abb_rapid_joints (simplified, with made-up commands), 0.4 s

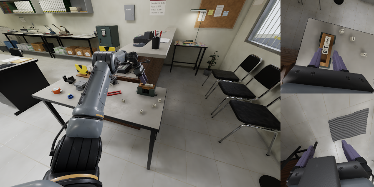R joints 90 0 -109 80 -71 4 -153, 461 46 707, 0 2 -100, -59 -81 -1, 94. L joints 153 56 122 48 66 61 -38, 376 771 978, 42 -22 -88, -46 -89 0, 38. Torso joints 246. Base. Head 77 37. Camera 179 85 1394, 18 78 -61, 97 -22 0
T_ROB_R: MoveAbsJ [90.4,0.0,-108.8,80.5,-70.7,3.8,-153.0], v10, fine, tool0;
T_ROB_R: g_MoveTo 94.0;
T_ROB_L: MoveAbsJ [153.3,56.2,122.0,47.9,66.4,60.5,-38.3], v10, fine, tool0;
T_ROB_L: g_MoveTo 37.7;
Set_torso [246.3];
Set_base [0.0,0.0,0.0];
Set_head [77.1,37.3];

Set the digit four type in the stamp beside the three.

T_ROB_L: MoveAbsJ [153.6,35.3,98.8,81.3,64.5,33.2,-34.0], v400, fine, tool0;
